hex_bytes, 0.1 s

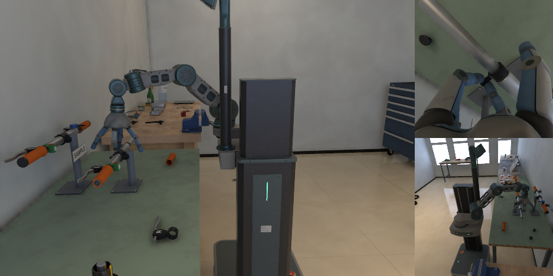R -398 373 1272, -10 100 -1, 3 -1 -100, 7, tips 0 -12 156, 101 0 154, 0 14 157, -102 0 154. Base. Camera 496, -1 26 97, 100 2 0

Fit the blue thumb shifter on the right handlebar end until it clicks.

7F98037E07FE798800FFF80080080080080080080080080080D800803800800800
